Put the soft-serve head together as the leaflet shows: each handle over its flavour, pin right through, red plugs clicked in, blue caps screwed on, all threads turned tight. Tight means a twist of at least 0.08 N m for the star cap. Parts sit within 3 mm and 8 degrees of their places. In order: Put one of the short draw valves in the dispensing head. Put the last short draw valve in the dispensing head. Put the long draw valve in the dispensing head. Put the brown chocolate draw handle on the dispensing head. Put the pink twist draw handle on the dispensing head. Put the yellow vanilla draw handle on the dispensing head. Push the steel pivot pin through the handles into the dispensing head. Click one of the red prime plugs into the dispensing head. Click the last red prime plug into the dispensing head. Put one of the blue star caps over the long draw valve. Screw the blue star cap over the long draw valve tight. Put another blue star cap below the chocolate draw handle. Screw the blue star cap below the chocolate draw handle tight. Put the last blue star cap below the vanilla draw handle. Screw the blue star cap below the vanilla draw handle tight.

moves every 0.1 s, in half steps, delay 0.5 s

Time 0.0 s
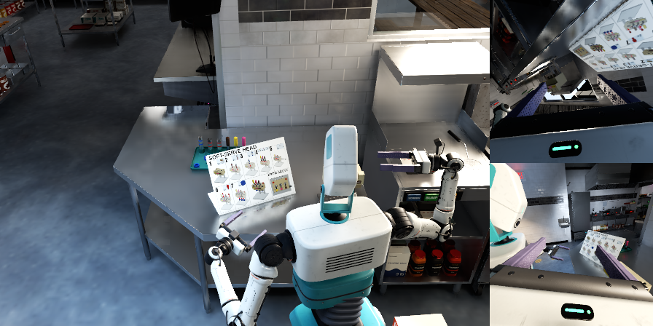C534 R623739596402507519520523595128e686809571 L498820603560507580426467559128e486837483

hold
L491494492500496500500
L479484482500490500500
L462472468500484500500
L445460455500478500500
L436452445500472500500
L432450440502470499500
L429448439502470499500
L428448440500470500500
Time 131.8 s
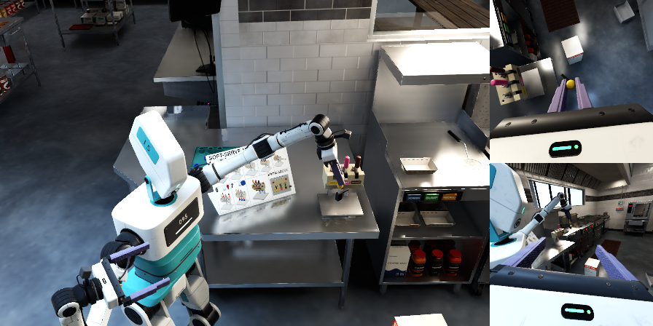C534 R428739472582507557554523419128e370808441 L586754584537593494485500401021e514737624

hold
R496500501
hold
hold
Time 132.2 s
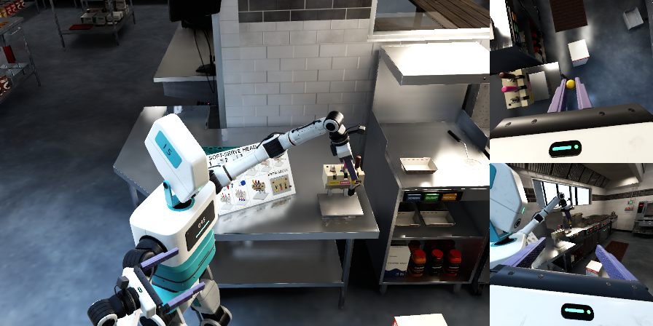C534 R453739466576507564561523424128e393808432 L601755592537593498494500400021e523737625

hold
hold
L487500517500492500500
L472500537500482500500
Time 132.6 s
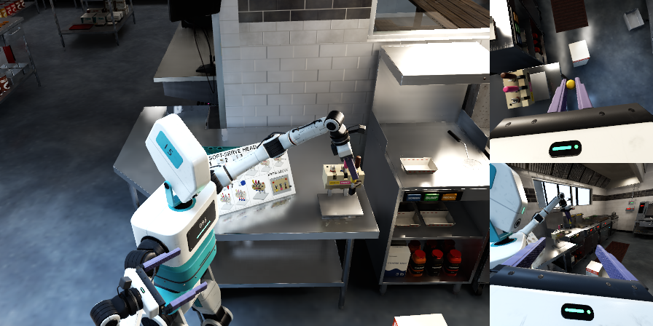C534 R453739466576507564561522424128e395809431 L601754592538593498494500400021e524737625

L460500559500474500500
L451500575501468502500e475500565
L453502581499464503500e464490569
L457504581499464503500e460490564
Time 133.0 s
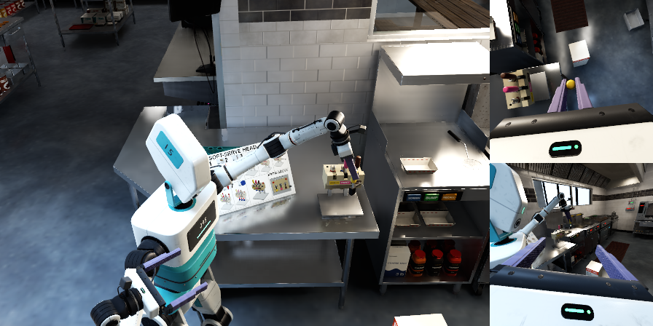C534 R454739466576507564561523424128e395809431 L601754592538593498494500400021e524737625

L466508583501464502500e464490552
L477510583501462502500e469492542
L491514583501462502500e475498531
L506516582500462500500e487504519
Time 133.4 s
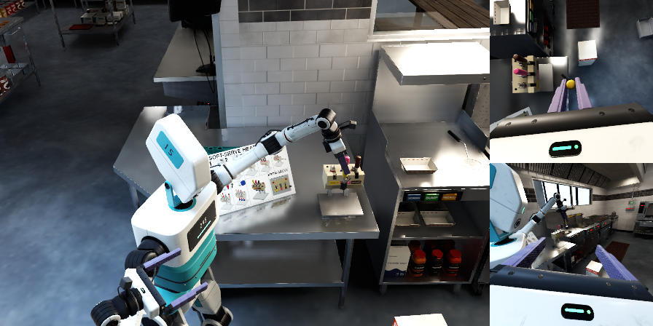C534 R454739465576507564561523424128e395809431 L593755604538592506513500401021e520738637

L524520585500462500500e499506504
L538524584500464500500
L543526581502466499500
L538526570504470499500
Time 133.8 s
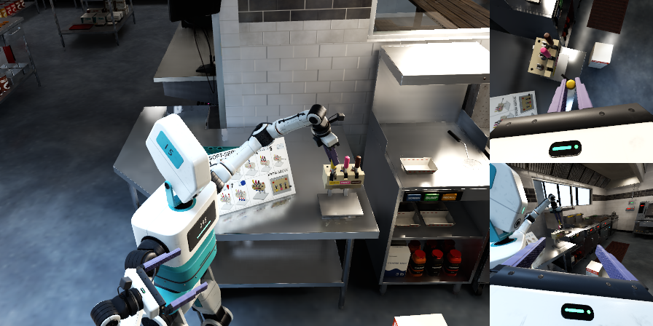C534 R454739465576507564561523424128e395809431 L585756622534593515541500409021e512736649

L524532542502480499500
L512534517
L504522505
hold
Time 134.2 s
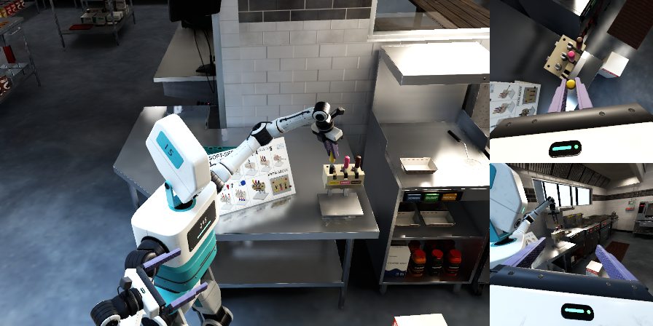C534 R454739465576507564561523424128e395809431 L589761641528593524565500424021e511738650

L499500498
hold
hold
L499508498501500497500
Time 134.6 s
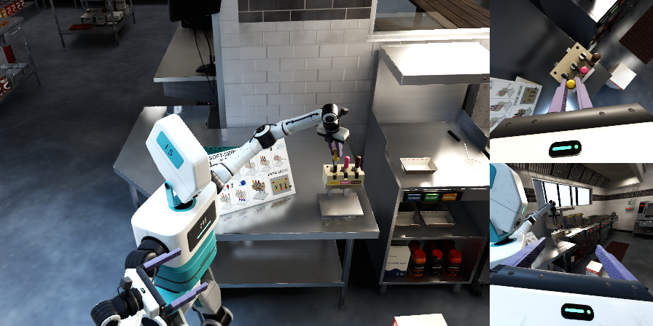C534 R454739465576507564561523424128e395809431 L594768652523593529577501436021e514740649

L499516498
L498518501
L499516498
L499522498
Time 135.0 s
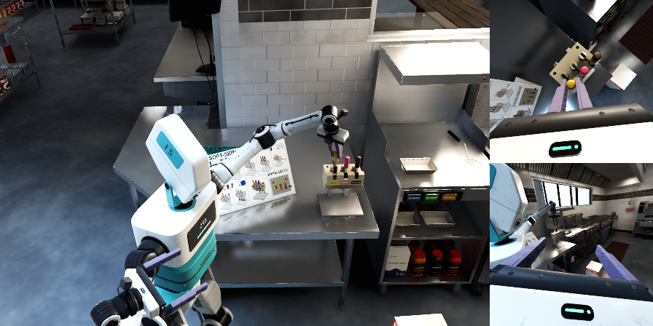C534 R454739465576507564561523424128e395809431 L594769652524593528576500435021e514741650

L500526500
L500524500
L500520500e496502508
L500512500
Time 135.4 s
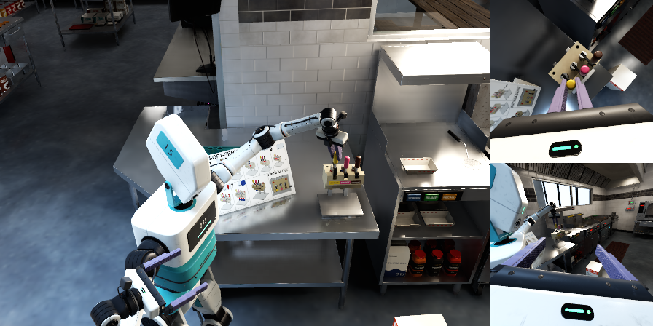C534 R454739466576507564561523424128e395809431 L594771651525592529576500435021e513742652

hold
L500502500
hold
L500502500500498500510
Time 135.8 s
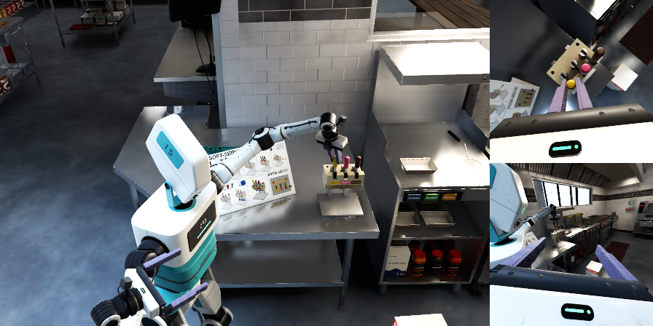C534 R454739466576507564561523424128e395809431 L594777651525592529576500435021e512745654

hold
hold
hold
hold
hold
